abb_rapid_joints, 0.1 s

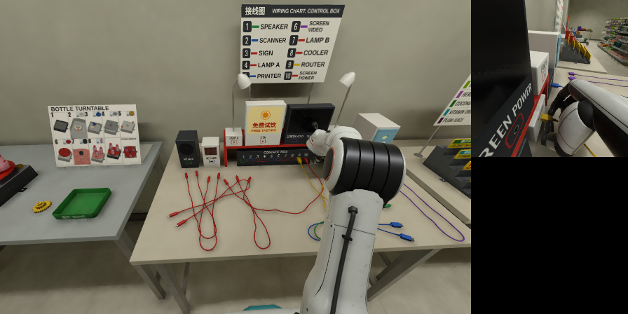R joints 21 30 90 -66 39 115, 748 -352 33, 51 -4 -86, -8 -100 0, 2, tips 22 50 154, 25 82 158, 9 64 89, -14 61 79, -31 59 72. Torso joints 341. Base. Head -3 37. Camera 28 151 622, 80 -4 -60, -5 -100 0
MoveAbsJ [20.8,29.8,90.2,-66.0,39.1,115.1], vmax, fine, tool0;
g_MoveTo 2.3;
Set_thumb [22.2,49.6,154.0];
Set_index [25.4,82.4,157.7];
Set_middle [9.3,64.0,89.2];
Set_ring [-14.3,60.7,79.5];
Set_little [-31.1,59.1,72.2];
Set_torso [340.8];
Set_base [0.0,0.0,0.0];
Set_head [-2.9,36.9];

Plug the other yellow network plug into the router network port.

MoveAbsJ [20.7,30.0,89.9,-65.8,39.4,114.6], vmax, fine, tool0;
g_MoveTo 4.3;
Set_thumb [22.1,48.5,153.9];
Set_index [25.5,83.2,157.4];
Set_middle [9.3,64.0,89.3];
Set_ring [-14.9,60.5,79.5];
Set_little [-30.2,58.9,72.8];
Set_base [0.1,0.0,0.0];
